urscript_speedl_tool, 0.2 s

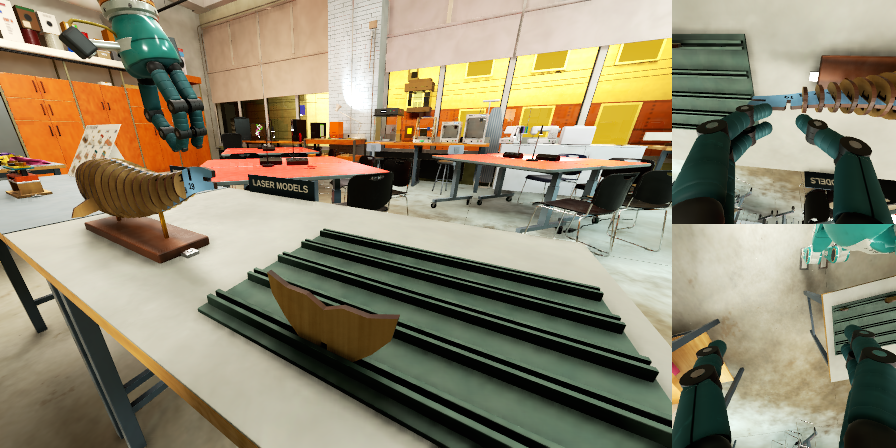R 368 -270 -172, 0 100 0, -75 0 66, 126, tips 0 -75 146, 12 74 147, -12 74 147. L -237 10 402, 15 99 7, -83 9 54, 25, tips 0 22 145, 12 -21 146, -12 -21 146. Base. Head 41 20. Camera 1063, 0 34 94, 100 0 0

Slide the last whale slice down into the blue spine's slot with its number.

speedl(in_tool([0.000, 0.000, 0.000, 0.00, 0.00, 0.00]), a=5) # right
rq_move(0) # right
set_thumb([0.000, 0.000, 0.000]) # right
set_index([0.000, 0.000, 0.000]) # right
set_middle([0.000, 0.000, 0.000]) # right
speedl(in_tool([0.016, -0.255, 0.029, 0.06, 0.01, 0.60]), a=5) # left
rq_move(203) # left
set_thumb([0.000, 0.000, 0.000]) # left
set_index([0.000, 0.000, 0.000]) # left
set_middle([0.000, 0.000, 0.000]) # left
set_base([0.000, 0.000, 0.00])
set_head([0.00, 0.00])
